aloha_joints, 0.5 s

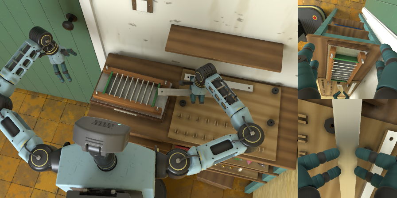R joints 94 74 -95 108 93 -82 31, 461 -322 63, 7 10 -99, 100 5 8, 22, tips 19 -19 109, 19 19 109, -19 19 109, -19 -19 109. L joints 104 54 -89 87 -71 95 35, 512 245 186, -1 -24 -97, 100 -1 0, 112, tips 19 66 131, 19 -66 131, -19 -66 131, -19 66 131. Torso joints 576. Base. Camera -209 -183 1409, 43 5 -90, 5 -100 -3
[1.815, 0.938, -1.551, 1.513, -1.232, 1.659, 0.610, 1.00, 0.019, 0.066, 0.131, 0.019, -0.066, 0.131, -0.019, -0.066, 0.131, -0.019, 0.066, 0.131, 1.640, 1.286, -1.652, 1.881, 1.628, -1.430, 0.541, 0.20, 0.019, -0.019, 0.109, 0.019, 0.019, 0.109, -0.019, 0.019, 0.109, -0.019, -0.019, 0.109, 0.576, 0.000, 0.000, 0.000]

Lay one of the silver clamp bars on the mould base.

[1.815, 0.939, -1.551, 1.514, -1.232, 1.658, 0.610, 1.00, 0.019, 0.066, 0.131, 0.019, -0.066, 0.131, -0.019, -0.066, 0.131, -0.019, 0.066, 0.131, 1.738, 0.950, -1.644, 1.919, 1.573, -1.463, 1.052, 0.06, 0.019, -0.010, 0.103, 0.019, 0.006, 0.100, -0.019, 0.005, 0.100, -0.019, -0.006, 0.100, 0.576, 0.000, 0.000, 0.000]
